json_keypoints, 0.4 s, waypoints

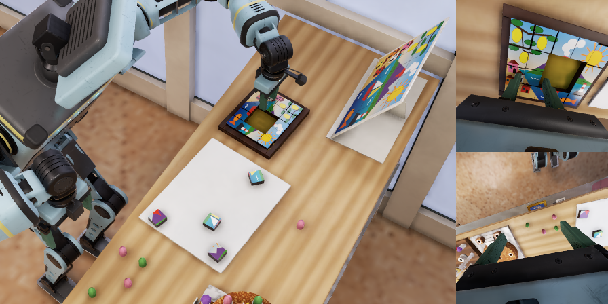R 357 -244 224, 0 0 -100, 0 100 0, 110. L 457 463 45, -1 -1 -100, -2 -100 1, 43. Base. Camera 1023 -700 1579, -29 50 -81, 82 57 5
{"right": {"points": [357.0, -243.7, 343.5, 356.9, -308.7, 223.5, 356.9, -178.7, 223.5]}, "left": {"points": [458.2, 463.4, 165.4, 456.8, 431.2, 45.6, 458.2, 494.2, 45.2]}, "base": [0.0, 0.0, 0.000]}

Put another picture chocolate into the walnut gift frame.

{"right": {"points": [356.8, -243.7, 343.5, 356.9, -308.7, 223.5, 356.8, -178.7, 223.6]}, "left": {"points": [475.2, 388.8, 188.8, 470.2, 357.2, 68.9, 478.2, 419.7, 68.6]}, "base": [0.0, 0.1, 0.000]}
